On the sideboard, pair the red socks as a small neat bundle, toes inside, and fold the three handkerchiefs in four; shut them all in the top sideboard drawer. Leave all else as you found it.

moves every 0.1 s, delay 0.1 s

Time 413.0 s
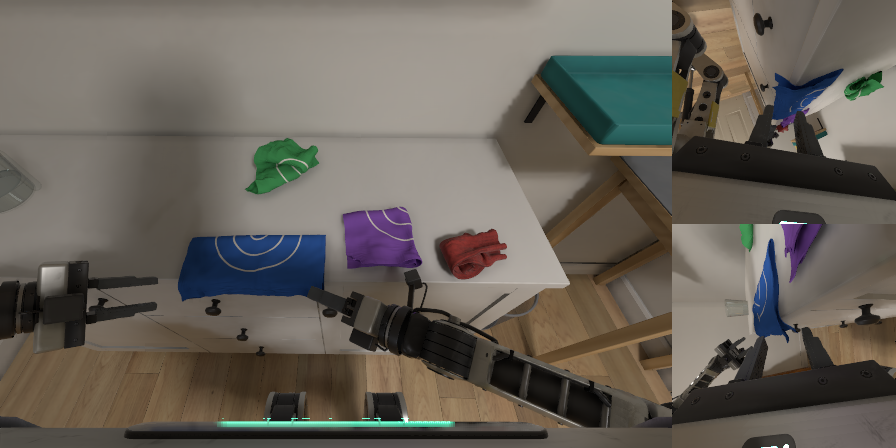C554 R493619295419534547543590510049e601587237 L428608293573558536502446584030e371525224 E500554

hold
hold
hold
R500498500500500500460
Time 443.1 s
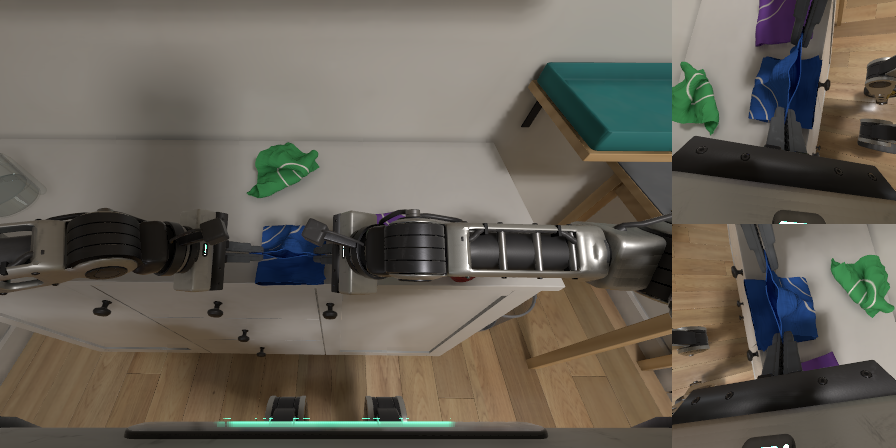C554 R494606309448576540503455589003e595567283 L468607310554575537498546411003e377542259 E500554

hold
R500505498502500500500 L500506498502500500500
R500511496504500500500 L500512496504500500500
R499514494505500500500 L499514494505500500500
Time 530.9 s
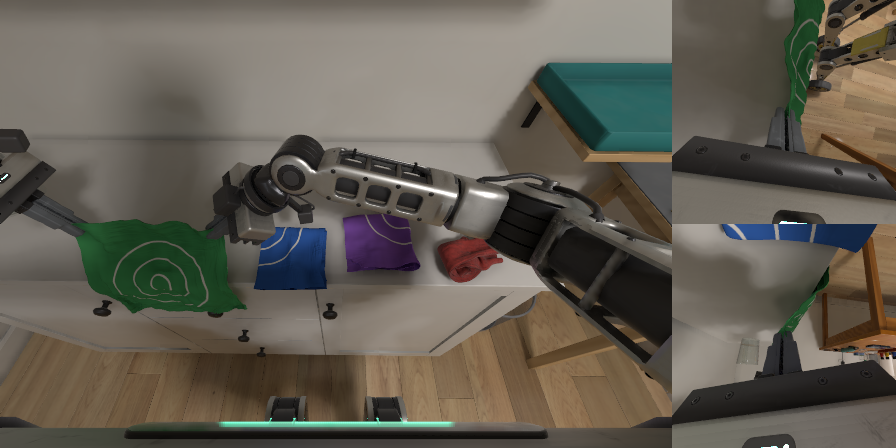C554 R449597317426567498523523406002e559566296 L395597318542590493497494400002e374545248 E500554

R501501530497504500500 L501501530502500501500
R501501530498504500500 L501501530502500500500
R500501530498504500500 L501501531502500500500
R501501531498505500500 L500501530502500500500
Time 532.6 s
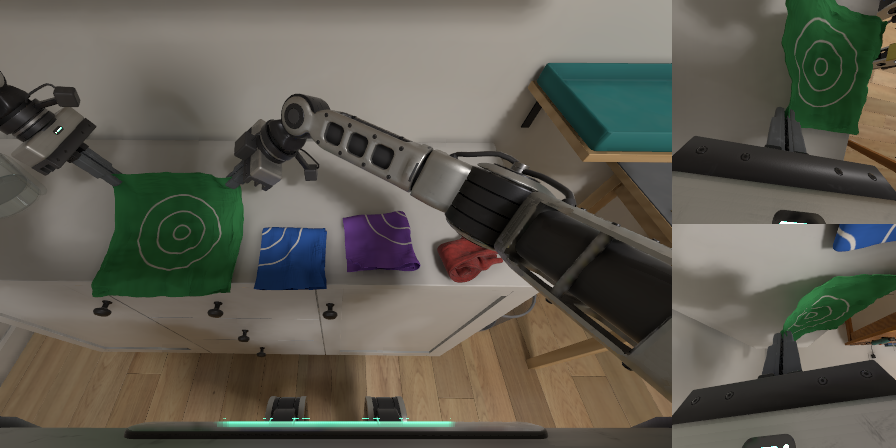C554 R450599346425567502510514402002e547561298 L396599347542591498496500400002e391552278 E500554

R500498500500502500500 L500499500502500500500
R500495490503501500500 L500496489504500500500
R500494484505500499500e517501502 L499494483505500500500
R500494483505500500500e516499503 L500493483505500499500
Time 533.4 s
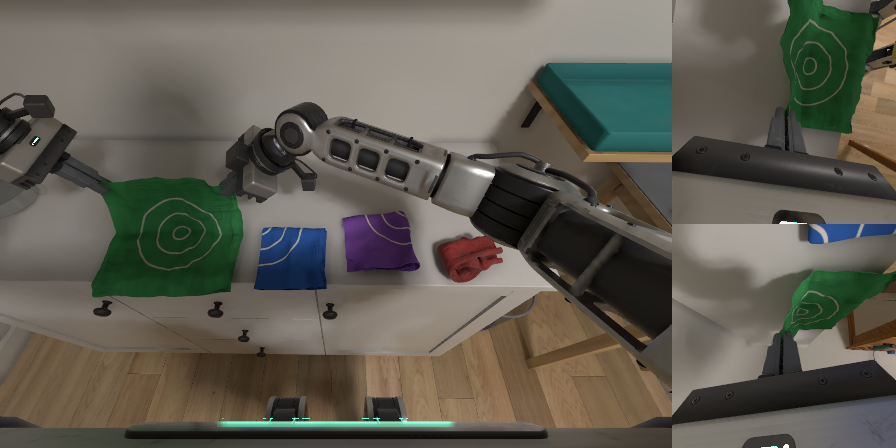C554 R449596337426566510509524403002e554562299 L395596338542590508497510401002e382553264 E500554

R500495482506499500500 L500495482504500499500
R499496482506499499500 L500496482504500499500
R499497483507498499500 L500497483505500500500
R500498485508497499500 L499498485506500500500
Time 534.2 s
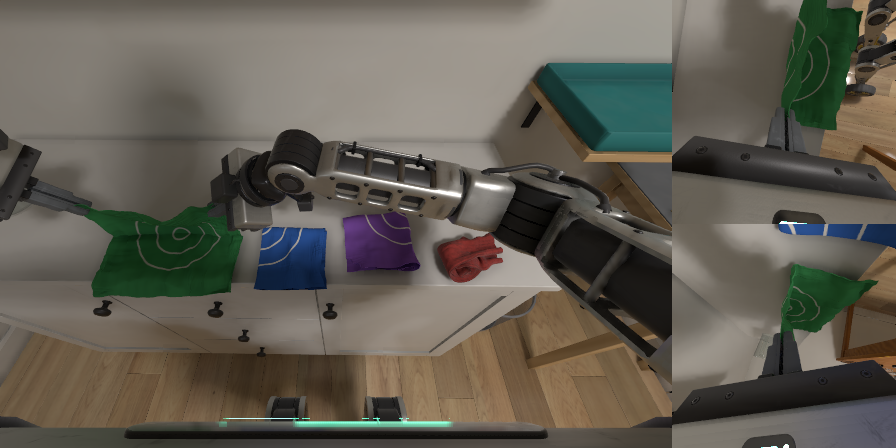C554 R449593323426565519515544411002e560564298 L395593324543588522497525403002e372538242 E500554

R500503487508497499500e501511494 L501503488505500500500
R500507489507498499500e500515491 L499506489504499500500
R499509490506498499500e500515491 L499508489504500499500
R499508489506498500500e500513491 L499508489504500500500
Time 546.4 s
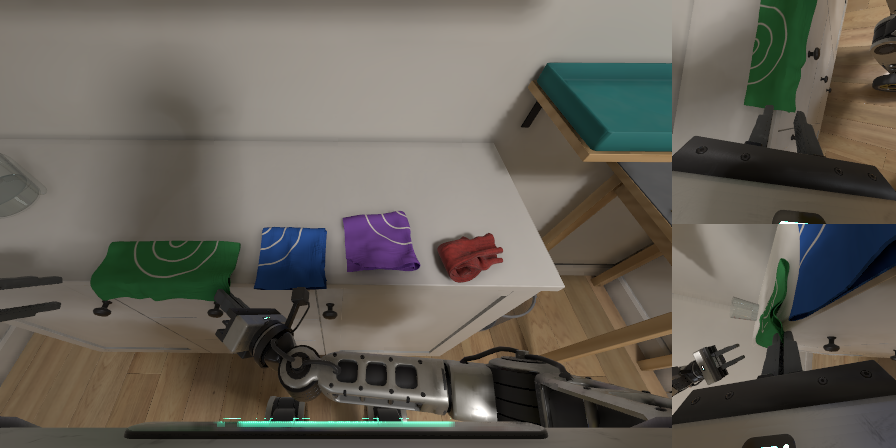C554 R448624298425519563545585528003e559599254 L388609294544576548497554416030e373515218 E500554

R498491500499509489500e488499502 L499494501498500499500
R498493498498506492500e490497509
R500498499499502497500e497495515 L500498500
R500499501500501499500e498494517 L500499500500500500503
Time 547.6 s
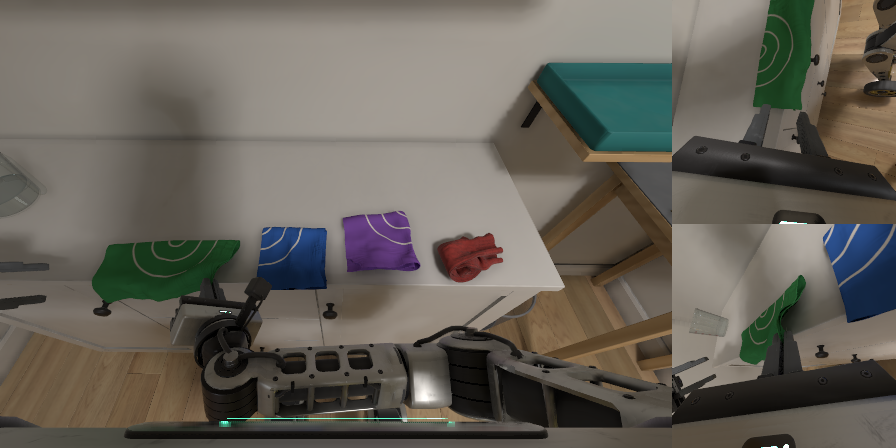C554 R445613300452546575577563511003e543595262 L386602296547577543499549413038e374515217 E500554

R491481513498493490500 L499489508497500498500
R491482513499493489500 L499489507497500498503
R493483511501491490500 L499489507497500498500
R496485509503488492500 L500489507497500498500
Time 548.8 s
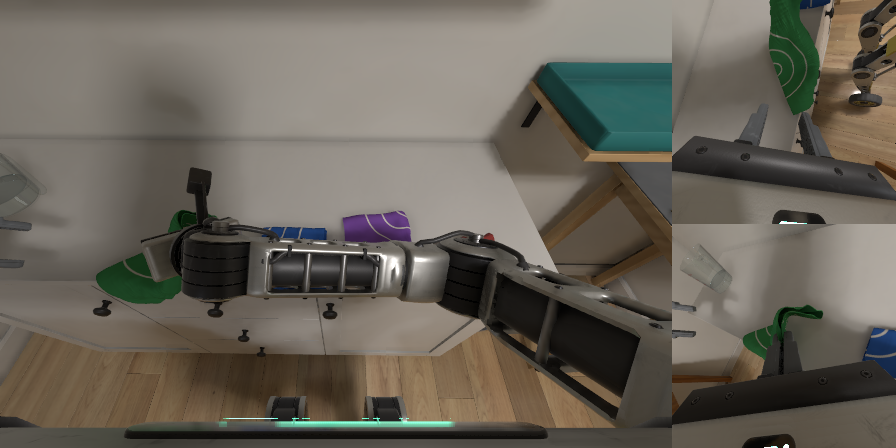C554 R439593312440559555578527557003e542577286 L386588304553578534502539408044e373516222 E500554

R498487506505485493500 L500490506498501498500
R498487507505486493500 L500490505498500498500
R498487507505486494500e504476517 L500489506498500498500
R498486507505485494500 L501490506498500499500
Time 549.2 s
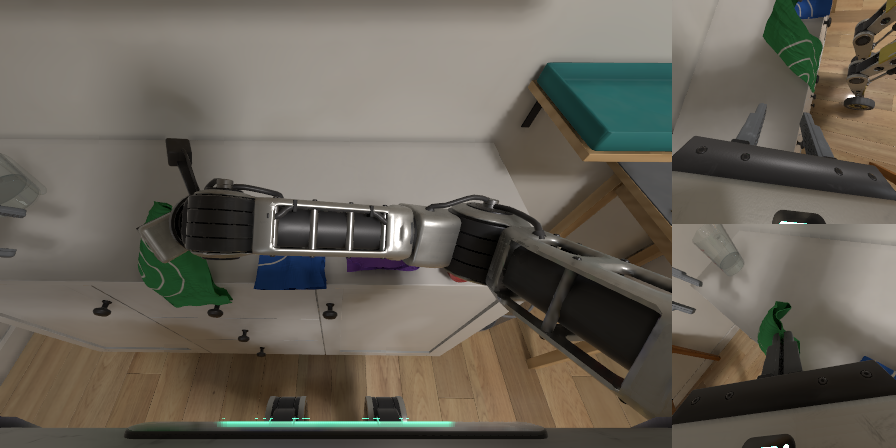C554 R438588315436561546566514574003e544569293 L386584307556577531503535406048e372517224 E500554

R498487507506485493500 L501490506498500499500
R498487507506486493500 L500490505497500498503
R500487505505486493500 L502489506497500498500
R503486504505486493500 L505489507497500498500
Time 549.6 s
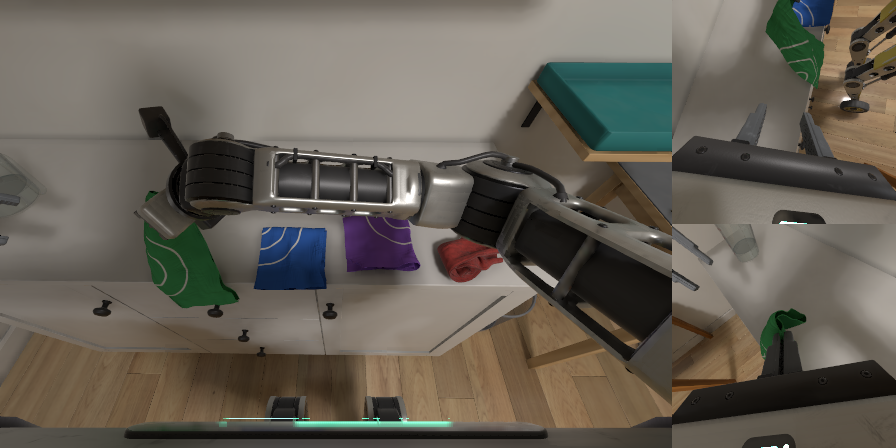C554 R438582318433565537549502587003e546559299 L386579309558577528503532405048e372519226 E500554

R505486504505485493500 L507488507497500498500
R506487503506485493500 L507488506497500497500
R506487503506486493500 L507489507497500497500
R505487503505486493500 L507489507497500498500
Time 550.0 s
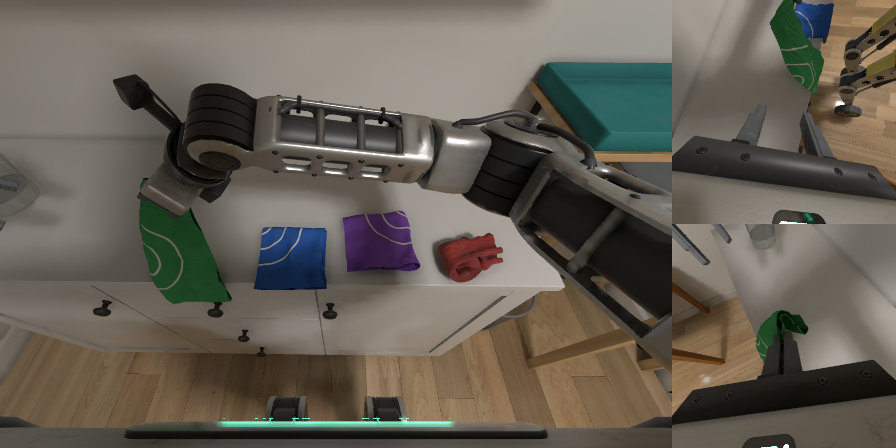C554 R439576319433569527529490595003e547550303 L389574312560576524504527404051e371521229 E500554

R505487504505485493500 L507488507497501498500
R505487503505485494500 L507488506497501498500
R505487503506485494500 L507489506497500497500
R505487503506486493500 L506489506497500497500
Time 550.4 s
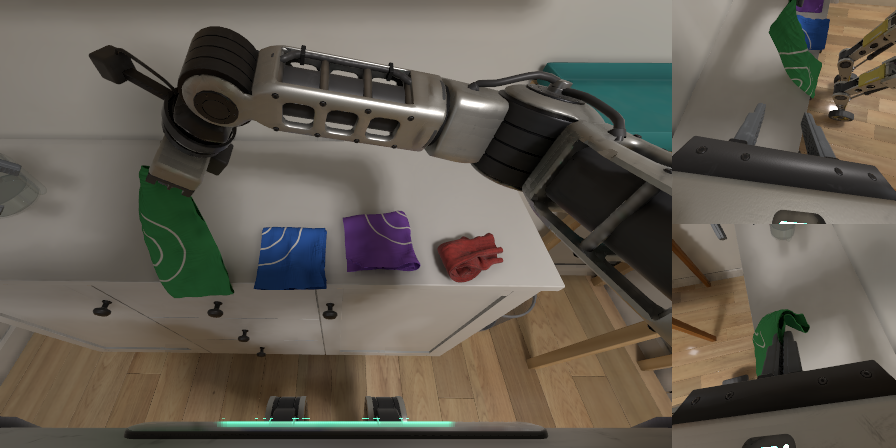C554 R442570321435574518507481598003e548542305 L392569315563575520504523403051e371523233 E500554

R505487503506486493500 L507489507497500498500
R504487503505486493500 L507488507497500498500
R505487503505485493500 L507488506497500498500
R505486503506485493500 L507488506497500498500
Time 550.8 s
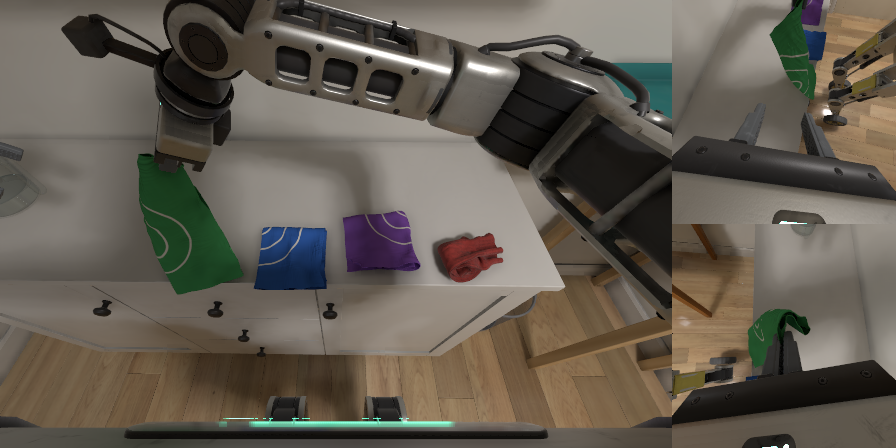C554 R444565322440579512484474595003e547536306 L395564317565574517505518402051e371526237 E500554

R508486503506486493500 L510489506496501497500
R512487503505486493500 L513490505496501497500
R514487503505485493500 L515490505496500497500
R514486502506485493500e501483500 L516489504497500497500e501503505
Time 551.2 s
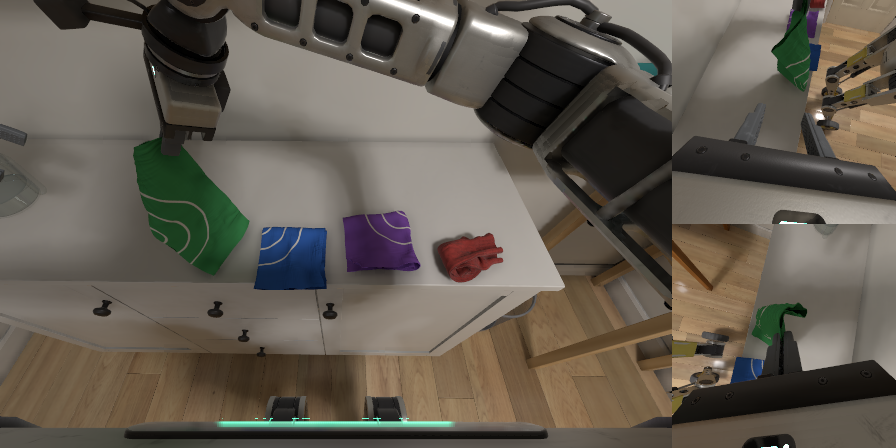C554 R447559323447584506461469587003e545530306 L399560320568572512505512401051e371528242 E500554

R514486502506486493500 L515489504497500497500
R514487502505486493500 L515490504496500497500
R514486502505486493500 L515490505496500498500
R514486502506485493500 L515490504496501498500
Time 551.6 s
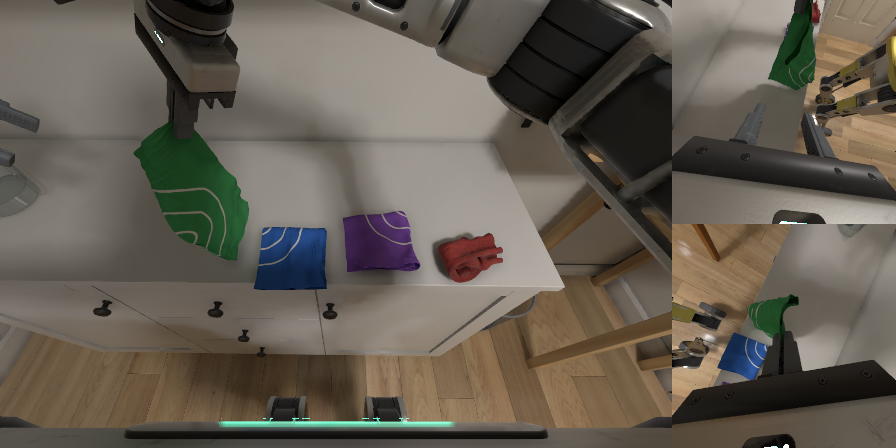C554 R453553324455589502440468574003e546524306 L405555322571570509506507400051e372530246 E500554

R514486502506485493500 L515489504496501497500
R514487502505486493500 L515490504496500497500
R509491501503491495500 L510493503498500498500
L504497501
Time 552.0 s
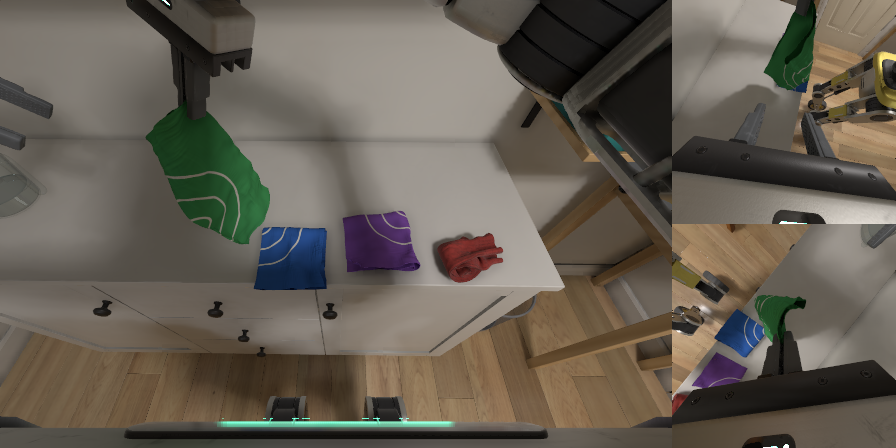C554 R460547325464593501423470556003e545518306 L412551323574568504505500400051e373532251 E500554

R500499500
R500500501500500500500
hold
hold
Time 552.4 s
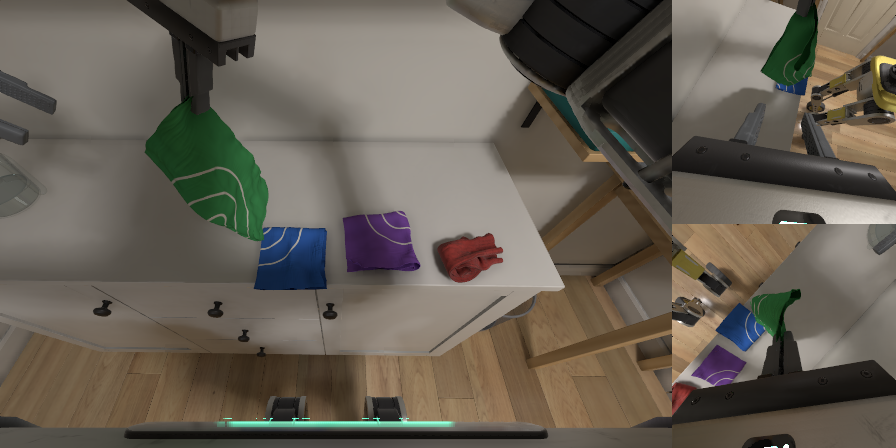C554 R460546325466594501421471553003e545517306 L413550324574567504505500400051e373532252 E500554

hold
hold
hold
hold
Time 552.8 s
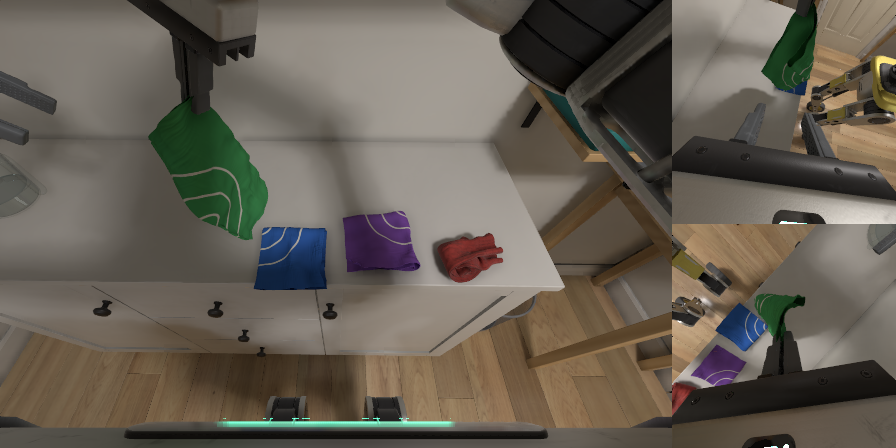C554 R460546325466594500421471553003e545517306 L413550324574567504505500400051e373532252 E500554

hold
hold
hold
hold
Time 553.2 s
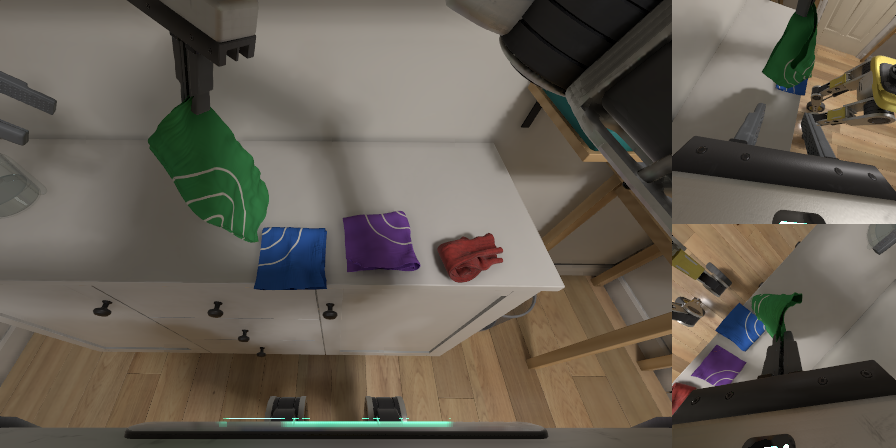C554 R460546325466594500421471553003e545517306 L413550324574567504505500400051e373532252 E500554

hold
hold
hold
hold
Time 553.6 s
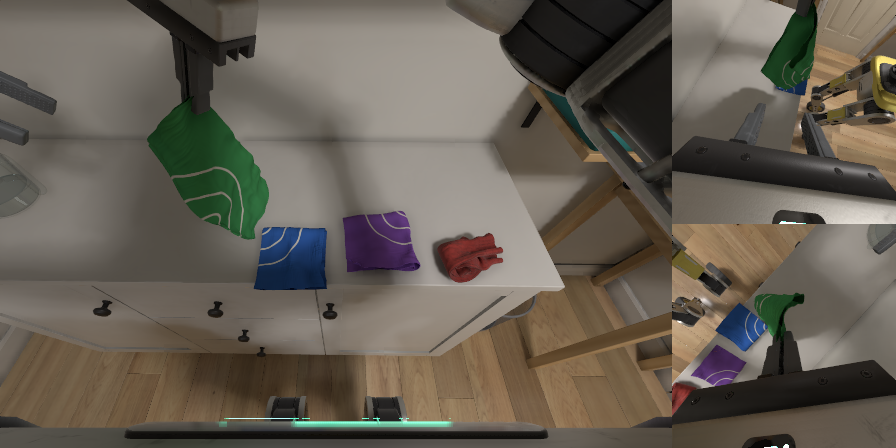C554 R460546325466594500421471553003e545517306 L413550324574567504505500400051e373532252 E500554

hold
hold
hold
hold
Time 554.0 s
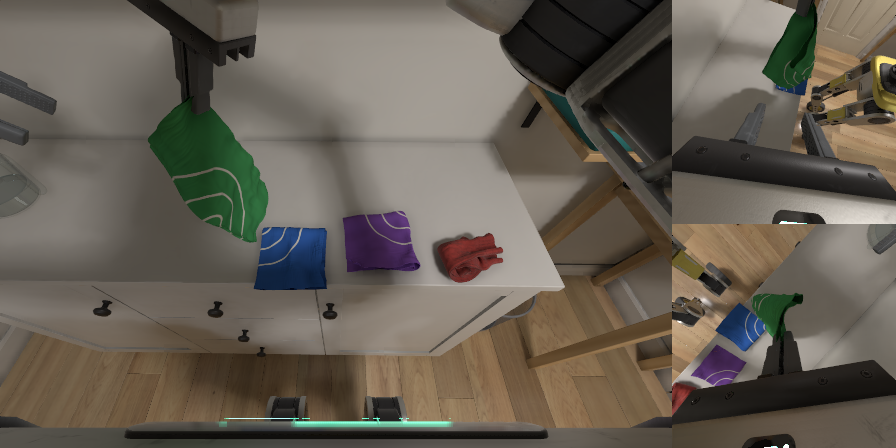C554 R460546325466594500421471553003e545517306 L413550324574567504505500400051e373532252 E500554

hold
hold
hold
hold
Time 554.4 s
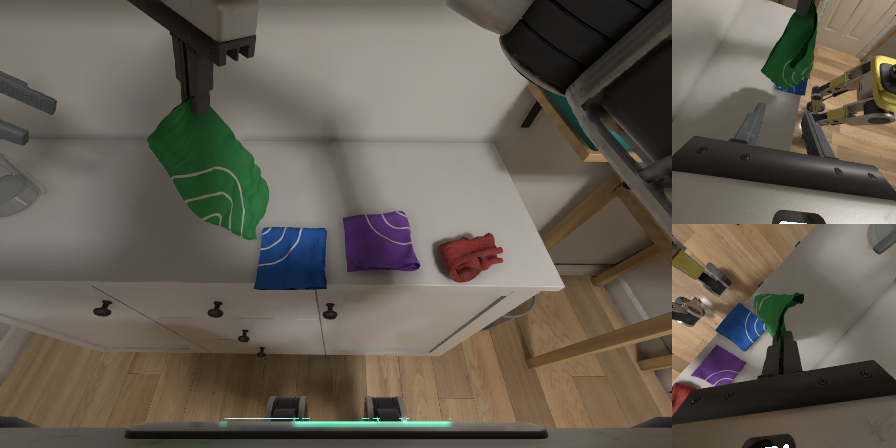C554 R460546325466594500421471553003e545517306 L413550324574567504505500400051e373532252 E500554

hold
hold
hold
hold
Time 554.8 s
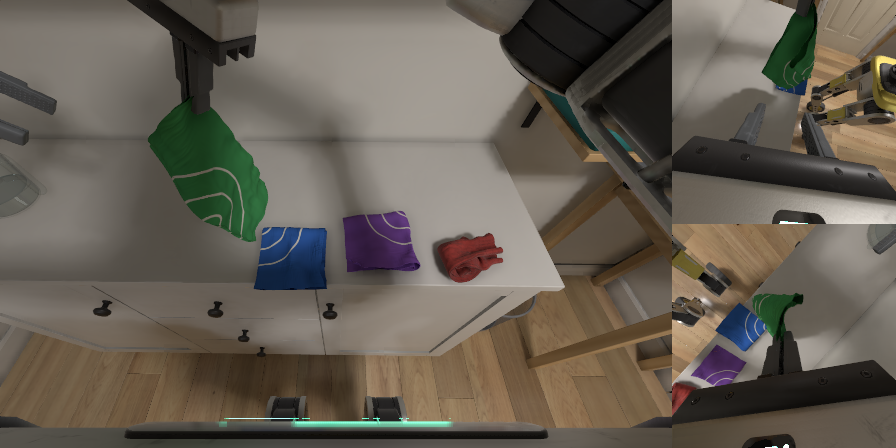C554 R460546325466594500421471553003e545517306 L413550324574567504505500400051e373532252 E500554

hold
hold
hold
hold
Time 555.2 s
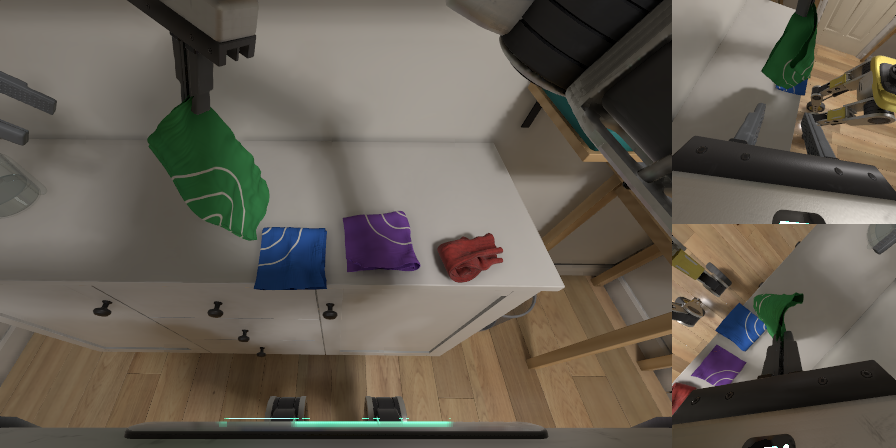C554 R460546325466594500421471553003e545517306 L413550324574567504505500400051e373532252 E500554

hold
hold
R500500500501495500500 L506502498499501497500
R500500500502490500500 L512503495498502494500
R500500500503488500500 L514504494498502493500
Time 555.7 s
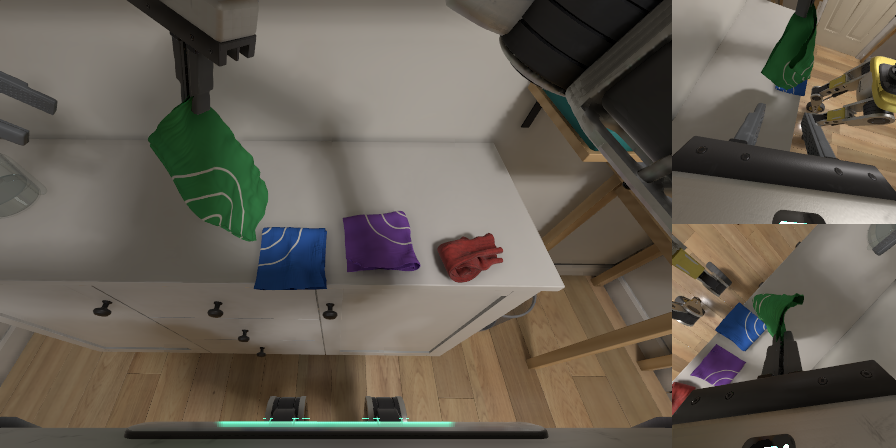C554 R460546325466594500419471551003e545517306 L414550323575566503504500400051e373532252 E500554

R500500499503488500500 L514504494498502493500
R500500499502488500500 L514504494498502492500
R500500500502488500500 L514504494497502492500
R500500501502488501500 L513503494497502493500
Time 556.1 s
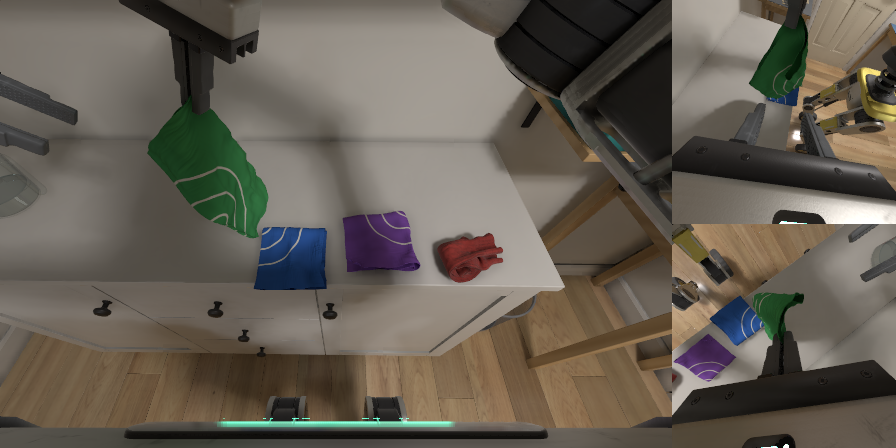C554 R460546325466594498412469535003e544518306 L420552321582557499501496400051e373533250 E500554

R500500500503488501500 L513504494498503493500
R500500500503488500500 L514504493498503493500
R500500500502488500500 L514504494498502493500
R500500500502488500500 L514503494498502493500
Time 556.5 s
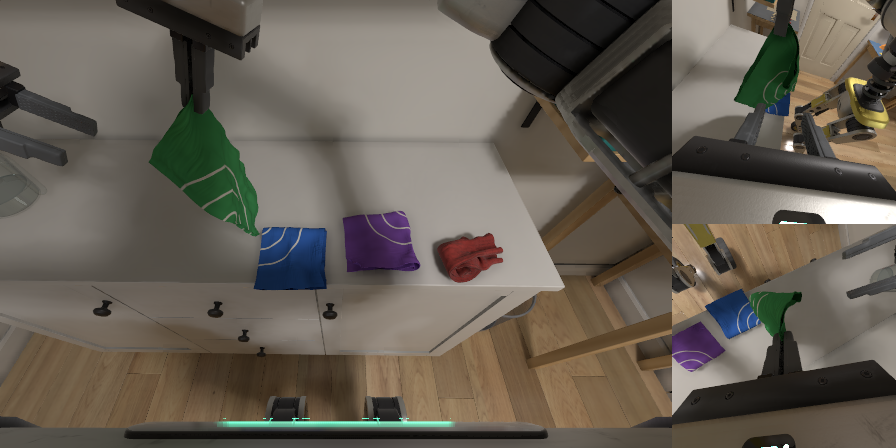C554 R460546325466594495407467517003e543519306 L426554318587548493497492400051e373534250 E500554

R500500500503488500500 L514504494498502493500
R500500500503488500500e499496499 L514504494497502492500
R500500500502489500500 L514504494497502492500
R500500500502489500500 L514504494498503493500
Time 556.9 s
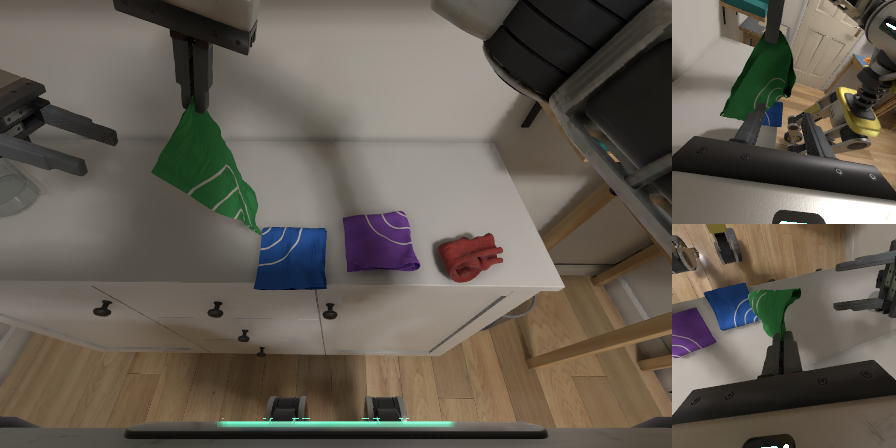C554 R460546325467594492406467499003e542518305 L432555315592538489493489401051e373535250 E500554

R500500500502489500500 L513503495498502494500
R500500500502493500500 L508502496499501496500
R500500500
hold
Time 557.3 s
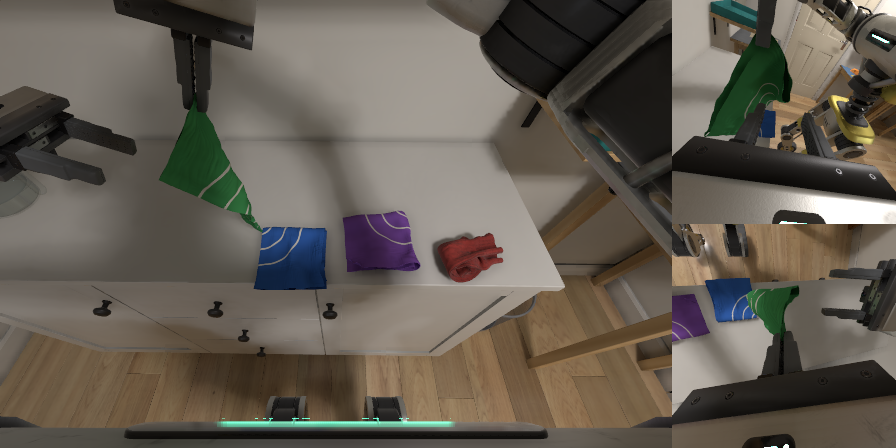C554 R460546325469594490407467485003e541518305 L437556313594530486489487401051e373536250 E500554

hold
hold
hold
hold
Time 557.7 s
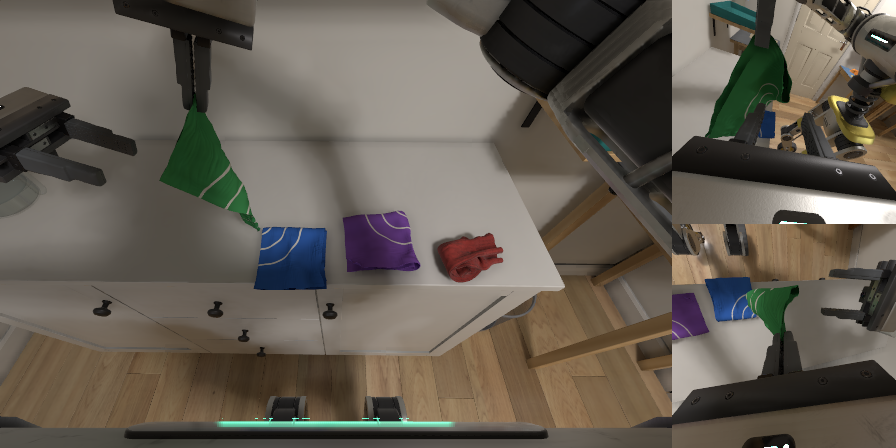C554 R460546325469594491407467485003e541518305 L437556313594530486489487401051e373536250 E500554

hold
hold
hold
hold
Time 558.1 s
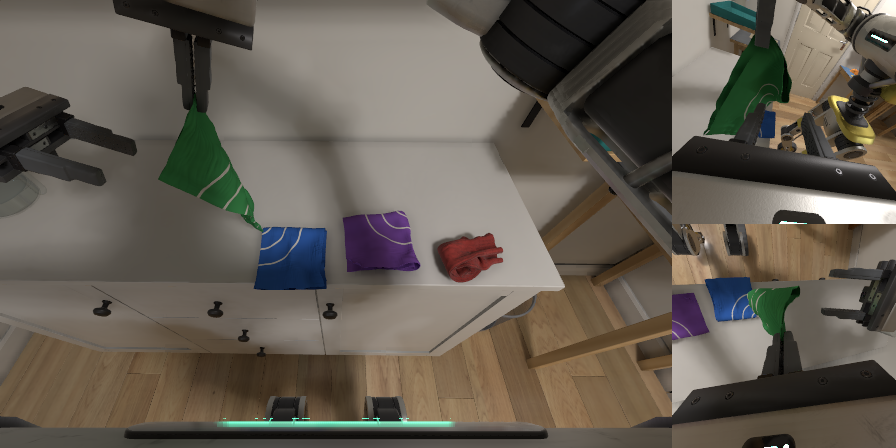C554 R460546325469594491407467485003e541518305 L437556313594530486489487401051e373536250 E500554

hold
hold
hold
hold
L506502498501496500500
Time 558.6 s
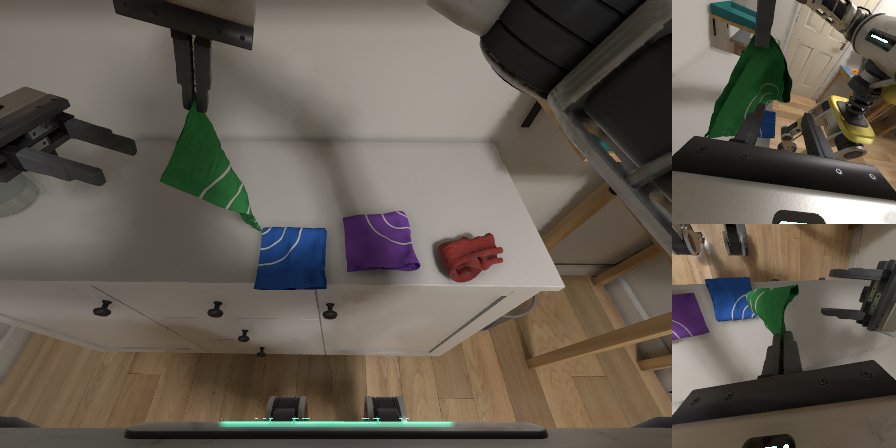C554 R460546325469594491407467485003e541518305 L437556313594530486489487401051e373536250 E500554

L512504496502492500500
L514505495503490500500
L513505495503490500500
L513505495503490500500
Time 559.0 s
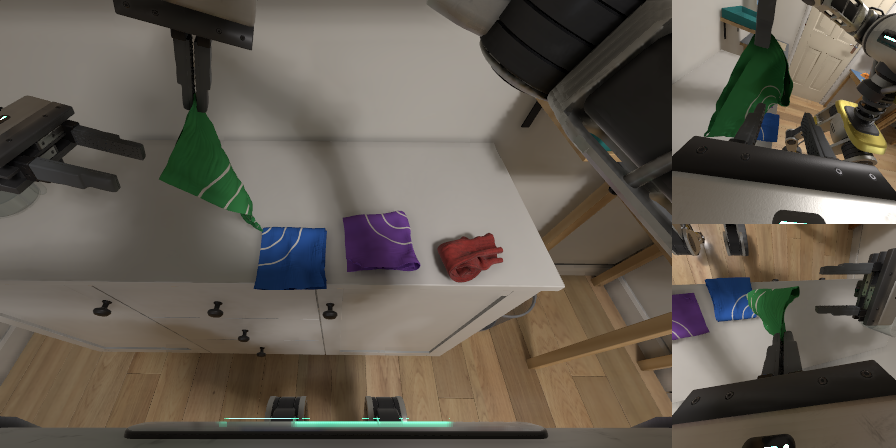C554 R460546325469594491407467485003e541518305 L441558312595530495498490401051e372533245 E500554

L513505496503491500500
L513505498502494500500
L513504500
L513504501
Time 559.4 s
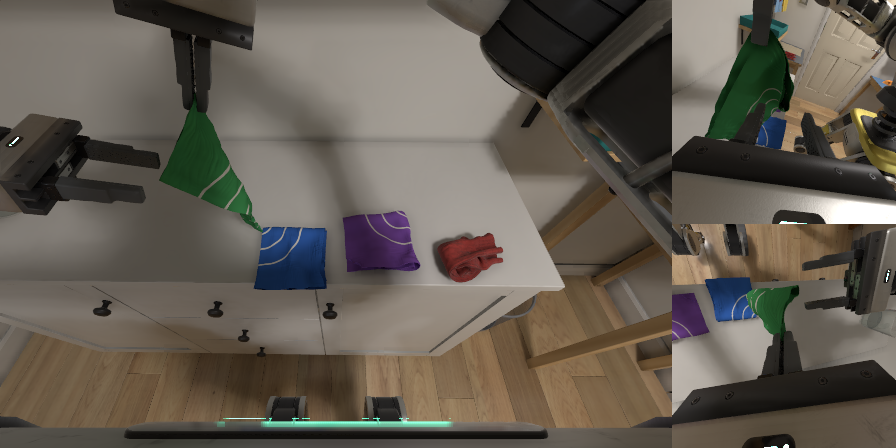C554 R460546325469594491407467485003e541518305 L446560310595530509511494401051e371528239 E500554

L513504501
L513504501
L512503502
L508502501
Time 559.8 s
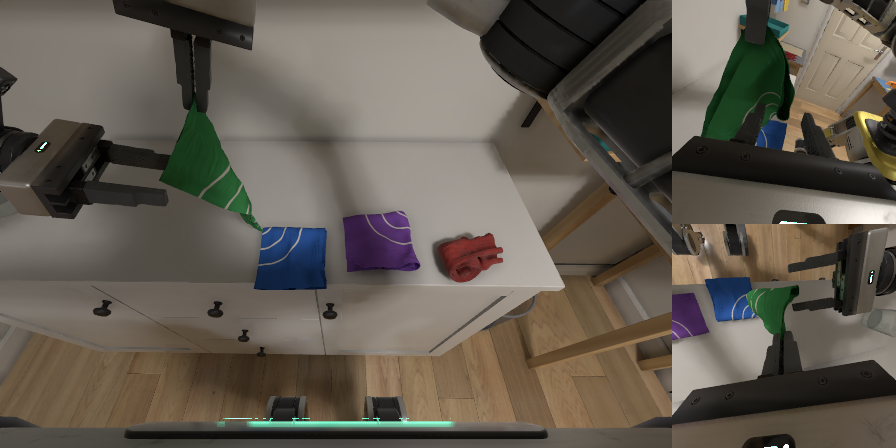C554 R460546325469594491407467485003e541518305 L452562310595530509511494401051e371530241 E500554

hold
hold
hold
L499500500500500499460
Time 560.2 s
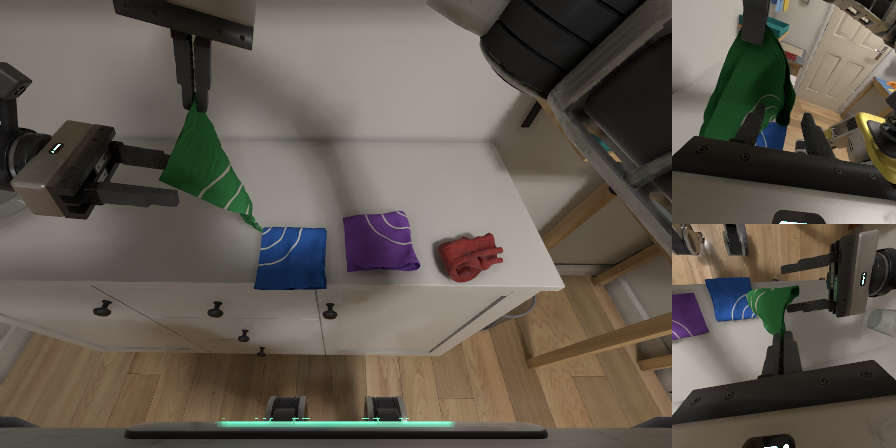C554 R460546325469594491407467485003e541518305 L454562311595530509511494401051e371531242 E500554

L500500500500500499460
L500500500500500500469
hold
hold
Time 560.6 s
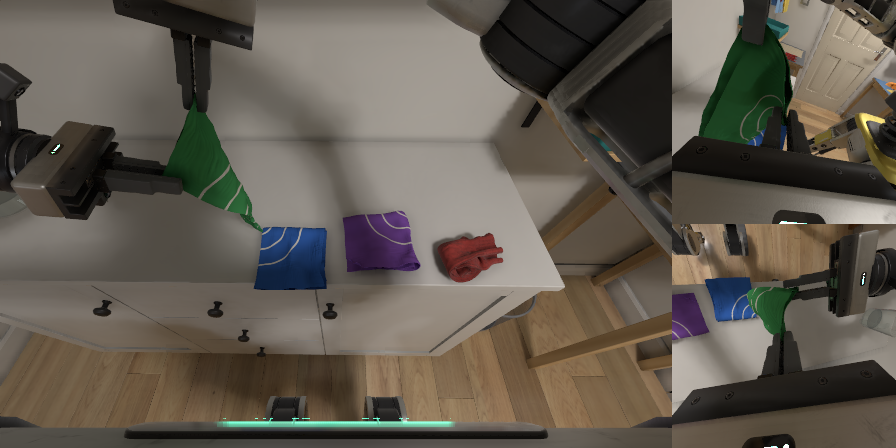C554 R460546325469594491407467485003e541518305 L454562311595529509511494401009e371531242 E500554

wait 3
R500500498497506501500 L496499500501501503500
R499501497495512502500 L493498499502501506500
R499502496494514503500 L491496499502500508500
R499502496494515503500 L491496498501501508500
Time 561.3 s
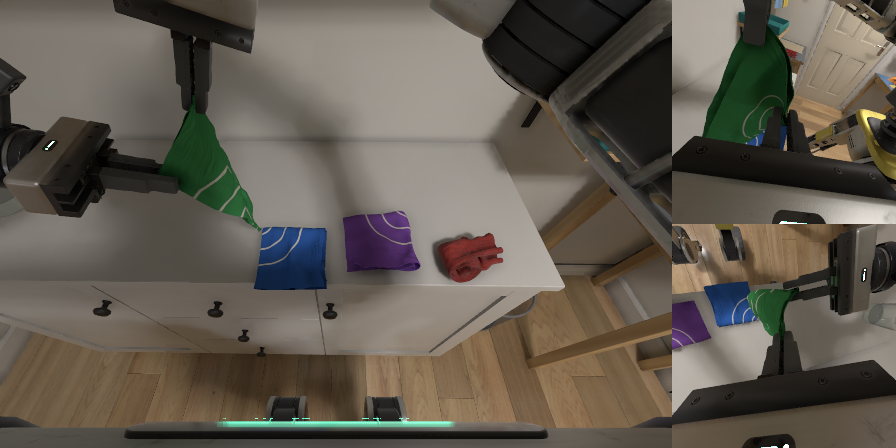C554 R460546325466594490406466494003e542519305 L452562311594533508510496401009e371530241 E500554

R499501496494515503500 L492496499501501507500
R498501496494515503500 L491496500502501507500
R498502496494515503500 L491496499502501507500
R499501495494515503500 L491497499502501507500
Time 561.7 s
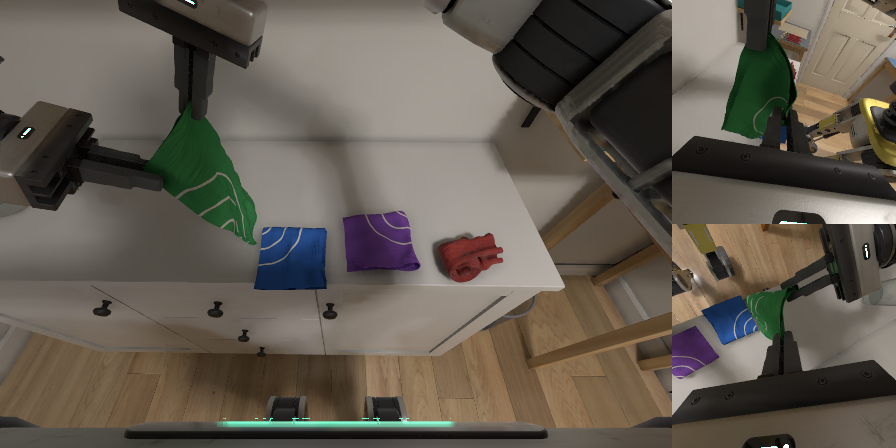C554 R460547323460591490409462518003e546522306 L449560310590543508509500400009e371528240 E500554

R499501496494515503500 L492497498502501507500
R499502496494515503500e511504501 L492496499502501508500
R499502496494514503500e510503501 L492496499502501508500
R499501496494514503500e508503501 L492496499502501507500
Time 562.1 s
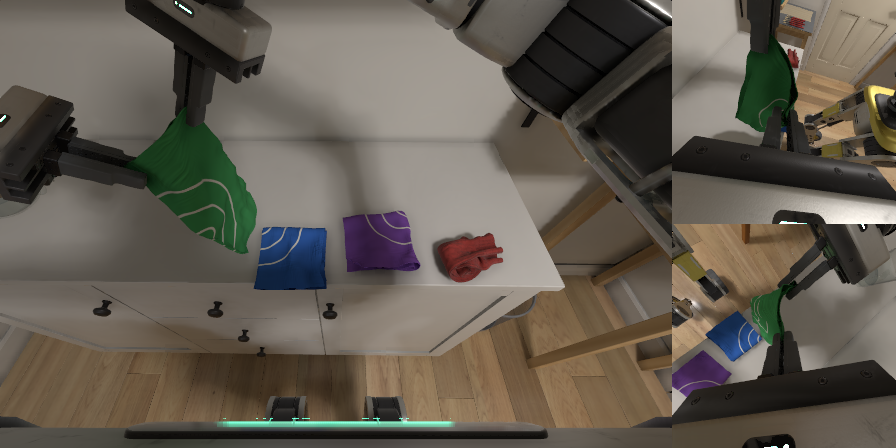C554 R459548321454588492418461541003e550524307 L445558310585553508508503400009e371526238 E500554

R498502496494515503500e507503501 L491496498501501507500
R498502496494515503500 L491496499501500507500e500498498
R498502494494515503500 L492497500502500507500e500501498
R498502494494515503500 L492497500502501507500
